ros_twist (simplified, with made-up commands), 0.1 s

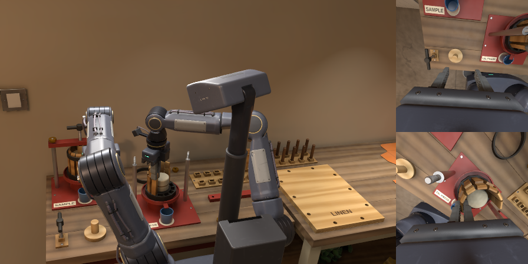R 401 94 160, 0 0 -100, 70 -71 0, 7. L 331 285 212, 0 0 -100, -1 -100 0, 62. Base. Camera -809 387 988, 83 -30 -46, -30 -95 7

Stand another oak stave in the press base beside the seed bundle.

right_twist: {linear: {x: -0.003, y: 0.000, z: -0.003}, angular: {x: -0.02, y: 0.02, z: 0.00}}
right_gripper: {position: 0.017}
left_twist: {linear: {x: 0.000, y: 0.000, z: 0.000}, angular: {x: 0.00, y: 0.00, z: 0.00}}
left_gripper: {position: 0.062}
cmd_vel: {linear: {x: 0.000, y: 0.000}, angular: {z: 0.00}}
